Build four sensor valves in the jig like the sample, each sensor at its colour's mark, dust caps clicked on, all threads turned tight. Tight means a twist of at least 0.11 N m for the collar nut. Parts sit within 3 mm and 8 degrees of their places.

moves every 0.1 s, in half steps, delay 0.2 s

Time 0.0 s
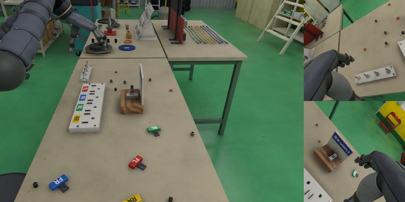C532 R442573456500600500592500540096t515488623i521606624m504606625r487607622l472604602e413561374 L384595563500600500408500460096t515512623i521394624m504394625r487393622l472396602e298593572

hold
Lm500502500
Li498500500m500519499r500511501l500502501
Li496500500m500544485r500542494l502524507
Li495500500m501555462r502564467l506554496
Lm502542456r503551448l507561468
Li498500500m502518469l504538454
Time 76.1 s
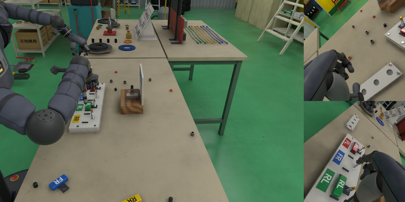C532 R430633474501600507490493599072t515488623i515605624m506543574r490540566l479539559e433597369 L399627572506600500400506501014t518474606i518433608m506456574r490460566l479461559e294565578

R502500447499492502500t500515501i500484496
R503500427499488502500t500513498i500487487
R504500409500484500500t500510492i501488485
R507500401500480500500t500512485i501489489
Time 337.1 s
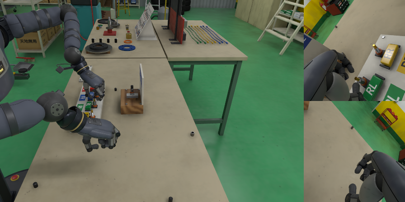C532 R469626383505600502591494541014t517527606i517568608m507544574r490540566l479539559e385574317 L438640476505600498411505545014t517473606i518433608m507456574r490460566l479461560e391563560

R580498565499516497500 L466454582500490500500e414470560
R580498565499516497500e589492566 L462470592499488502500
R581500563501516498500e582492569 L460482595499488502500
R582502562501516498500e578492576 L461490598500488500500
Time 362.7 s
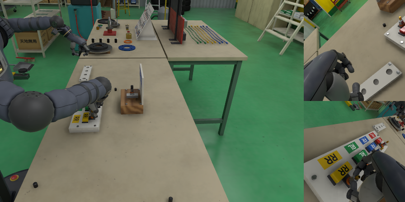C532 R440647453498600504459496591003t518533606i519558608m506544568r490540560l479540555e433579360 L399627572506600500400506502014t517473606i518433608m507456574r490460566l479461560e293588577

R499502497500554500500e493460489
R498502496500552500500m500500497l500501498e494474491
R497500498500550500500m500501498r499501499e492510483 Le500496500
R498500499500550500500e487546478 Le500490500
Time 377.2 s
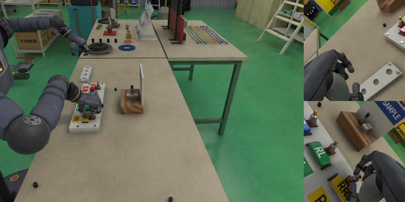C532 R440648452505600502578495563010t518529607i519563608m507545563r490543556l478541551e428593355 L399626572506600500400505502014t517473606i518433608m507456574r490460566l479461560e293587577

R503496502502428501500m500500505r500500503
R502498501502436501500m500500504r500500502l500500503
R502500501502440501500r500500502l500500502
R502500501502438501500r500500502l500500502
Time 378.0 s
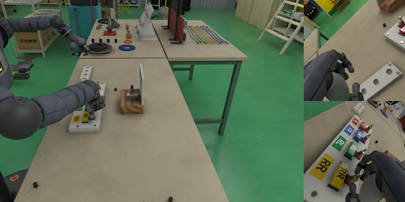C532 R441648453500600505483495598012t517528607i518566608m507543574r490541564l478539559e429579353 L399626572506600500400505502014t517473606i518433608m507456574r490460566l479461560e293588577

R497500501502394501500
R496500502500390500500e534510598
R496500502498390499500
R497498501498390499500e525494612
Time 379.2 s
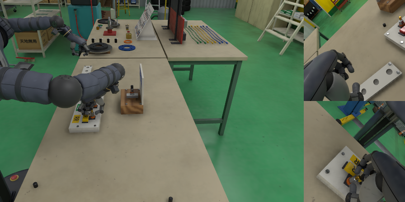C532 R439647453494600499404494473012t517528607i518566608m507543574r490540566l478539559e440584393 L399626572505600500400505502014t517473606i518433608m507456574r490460566l479461560e293588577

R500500500
Ri500495500
Ri501495500
R500500500500514500500i501495500
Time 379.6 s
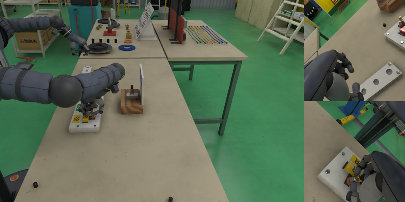C532 R439647453495600498404494473005t517532607i518561608m507543574r490540566l478539559e440584393 L399627572505600500400505502014t517473606i518433608m507456574r490460566l479461560e293588577

R502500501500536500500i501495500e497500470
R503502499500564500500t501501498i500498498
R503502499501590498500t501505496i500495496m500500497r500500497l501500498e491502419
R502502497501604498500t502509495i501493495
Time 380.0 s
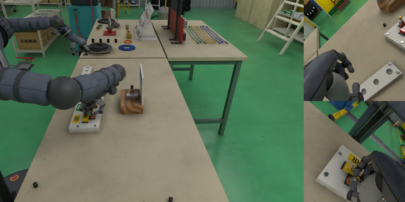C532 R439647453494600499401494490004t517532607i519558609m507543574r490540566l478539559e440584391 L399626572505600500400505502014t517473606i518433608m507456574r490460566l479461560e293587577

R504498498501610498500m500500497r500500497l501500497e474496390
R504498498502610501500t501508497i502490496m500500497r500500497
R502500497503610499500m500500497r500500497l500500498e465480404
R502500497503600499500i502490495m500500497r500500497l500500498
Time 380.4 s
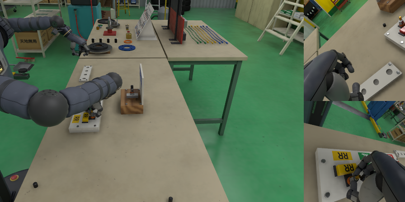C532 R440648453496600502421496561002t518534606i518559608m507543570r490540563l479539557e437584372 L399626572506600500400505502014t517473606i518433608m507456574r490460566l479461560e293588577

R502500497503582499500t500508496m500500497r500500497l500500498e477462449
R501500498500568500500
R499500497500564500500m500500497r500501498l500501498
R499500497501560498500
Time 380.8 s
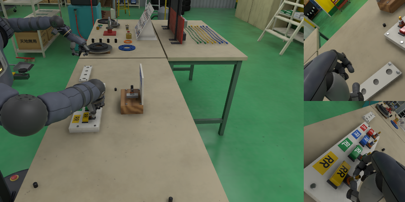C532 R441648453499600505477495597002t518534606i519558608m507543567r490540559l479540554e431579356 L399626572506600500400506502014t517473606i518433608m507456574r490460566l479461560e293588577

R498500496501556498500e488508481 Le500500500
R497500498502554501500m500501498r500501499l500501498e485544479
R498500499502560501500e483572482
R499502497498574499500
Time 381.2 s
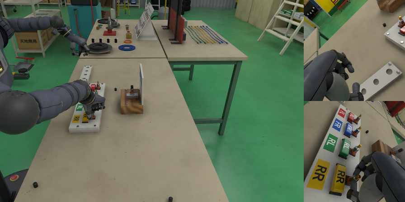C532 R440648453501600505524495597002t518534606i519558608m507544564r490541558l478541552e427578350 L399627572505600500400505502014t517473606i518433608m507456574r490460566l479461560e293588577

R499502497498586499500m500501500r499501499
R498500499501596498500
R498500499501604498500
R498500499498596499500
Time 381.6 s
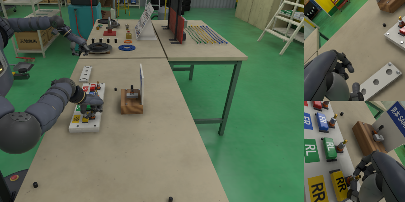C532 R441648452504600504568495573003t518534606i519558608m507545563r490542557l478541551e427588351 L399626572505600500400505502014t517473606i518433608m507456574r490460566l479461560e293588577

R498500499498576499500
R498500499498548499500
R498500499
hold
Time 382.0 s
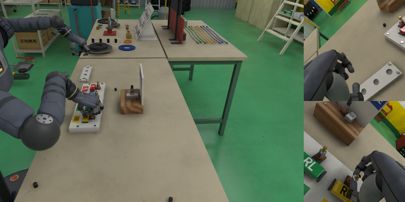C532 R440648452506600502598494520003t518534606i519558608m507545563r490542556l478541551e431599365 L399627572505600500400505502014t517473606i518433608m507456574r490460566l479461560e293588577

R500500500
hold
Rt500506497i501491495r500501499
Rt500503499i500496498
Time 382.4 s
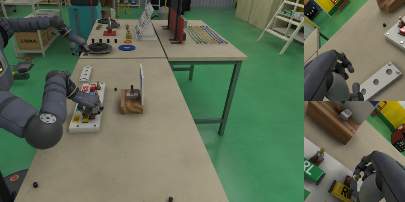C532 R440648452506600501599494515003t518534606i519558608m507545563r490542556l478541551e431601369 L399626572505600500400505502014t517473606i518433608m507456574r490460566l479461560e293588577

R500500500500498500500t500499500i500501500r500499500
R500500500500480500500t500498500i500502500r500499500e498484480
R500500500500456500500t500496501i500503500
R501500498499428502500t500496501i500504500
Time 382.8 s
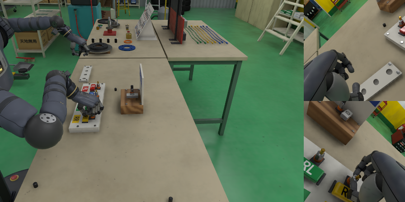C532 R440648452506600501598494518004t518533606i518559609m507545563r490542556l478541551e431601369 L399627572505600500400505502014t517473606i518433608m507456574r490460566l479461560e293588577

R501500498499406502500t500495500i500506499m500499504r500499502l500499503e471452417
R503500499500402500500t500498499i499504499m500499506r500499506
R502498501502408501500m500500506r500499505l501498506e486436454
R499498502502416501500t500501500m500500506l500500504
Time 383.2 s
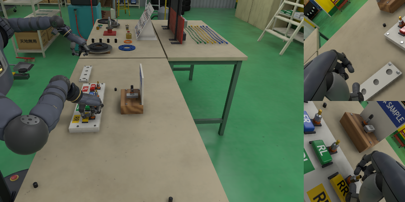C532 R440648452504600502574495567012t518528607i518565608m507544565r490541557l478541552e428593356 L399626572506600500400506502014t517473606i518433608m507456574r490460566l479461560e293588577

R502498501502428501500m500500505r500500502l500500503
R502498501502436501500r500500502l500500502
R502498501502438501500m499500502r500500502
R502500501502438501500r500500502e514482523
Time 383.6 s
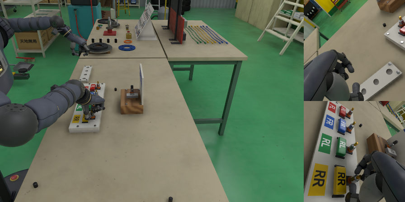C532 R440648453502600504525496597012t518528606i517566608m507544572r490540562l478540557e427582350 L399627572505600500400505502014t517473606i518433608m507456574r490460566l479461560e293588577

R501500503502436501500r500500502l501500501
R501498503500434500500m500500501r500500502
R497500501499426502500e520524540
R497500501499410502500r500500501l500500501
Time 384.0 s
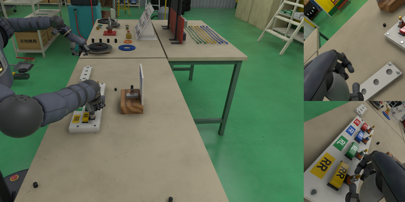C532 R441648453500600505479495598011t518528606i517566608m506544574r490540565l479539559e429578353 L399627572505600500400505502014t517473606i518433608m507456574r490460566l479461560e293587577

R498500503502398501500e532520578
R498500503502392501500
R498500503499390502500
R497500501497390501500e525498609
